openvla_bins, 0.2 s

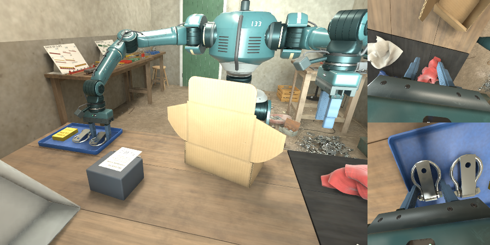R -344 61 907, 0 92 38, -98 -9 20, 55. L 346 -9 533, 0 92 39, 24 -38 89, 44. Base. Camera 442, 1 -91 -40

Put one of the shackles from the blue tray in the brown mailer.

130 103 117 128 128 128 104 128 128 128 128 128 128 102 128 128 128
